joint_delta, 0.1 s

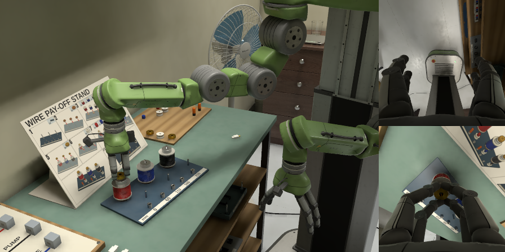R joints 21 34 52 15 44 -126 146, 617 -404 96, 0 -1 -100, -53 -85 0, 0, tips 19 -10 145, 18 6 146, -18 7 147, -18 0 145. L joints -28 -38 86 61 127 139 -116, 388 34 31, 0 0 -100, 0 -100 0, 126, tips 18 74 147, 18 -74 147, -18 -74 147, -18 74 147. Torso joints 633. Base. Camera 1205 430 748, -65 -61 -45, -67 74 -3

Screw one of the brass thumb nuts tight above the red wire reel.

R498501499499504496490503t500496502i500505500m500504499r500489501 L501499500501500500500500 B500500500
